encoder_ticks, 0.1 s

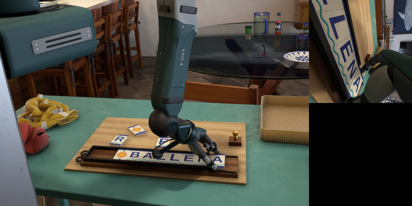R joints 13 95 100 -66 -54, 490 -119 38, 28 -56 -78, 89 45 0, 44, tips 15 6 124, 15 87 125, 7 44 66. Torso joints 943. Base. Camera -256 -573 590, 68 62 -39, 65 -76 -7
2197,3123,3186,1294,1438,44,15,6,124,15,87,125,7,44,66,943,0,0,2048

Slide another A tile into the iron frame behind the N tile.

2197,3123,3186,1294,1438,44,15,6,124,15,89,125,7,44,65,943,0,0,2048
